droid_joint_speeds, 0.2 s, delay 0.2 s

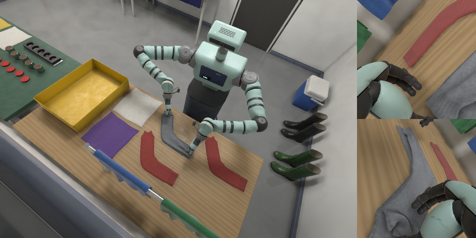R joints 75 81 -76 140 61 -64 82, 425 -172 848, 0 0 -100, 88 47 0, 46, tips 12 10 105, 18 68 105, 3 69 105. L joints 88 50 -75 98 74 -80 93, 605 95 866, 0 0 -100, -99 10 0, 45, tips 12 -10 105, 18 -68 106, 3 -68 106. Torso joints 176. Base. Camera 1019 109 1832, -50 -16 -85, -46 88 10

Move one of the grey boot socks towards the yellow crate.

[0.05, 0.02, 0.02, 0.02, 0.07, -0.02, 0.00, 0.43, 0.000, 0.000, 0.000, 0.000, 0.000, 0.000, 0.000, 0.000, 0.000, 0.08, 0.53, 0.01, 0.31, 0.26, 0.22, -0.39, 0.46, 0.000, 0.000, 0.000, 0.000, 0.000, 0.000, 0.000, 0.000, 0.000, -0.006, 0.000, 0.000, 0.00]
